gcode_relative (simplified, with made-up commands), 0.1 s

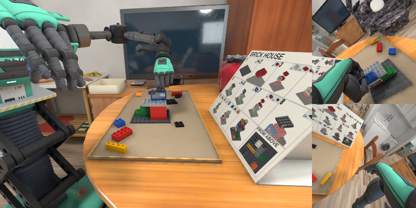R 498 -117 240, 0 0 -100, 100 -1 0, 96, tips 15 -12 123, 21 106 124, 4 107 126, -13 107 122, -28 104 102. L 528 275 115, 0 0 -100, -38 92 0, 0, tips 17 -36 106, 19 -55 107, 6 -43 74, -10 -40 66, -21 -39 59. Base. Camera 778 -288 287, -40 85 -34, 91 42 -3

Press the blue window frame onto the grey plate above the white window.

T2 G91 G1 X-0.8 Y-0.3 Z-4.2 A0.0 B0.0 C0.0 S0.1
T2 M100 (thumb) 1.0 -2.3 -2.0
T2 M100 (index) 1.0 2.6 -1.5
T2 M100 (middle) 1.0 0.1 -2.1
T2 M100 (ring) 0.0 0.0 -2.1
T2 M100 (little) -0.2 0.8 -1.5
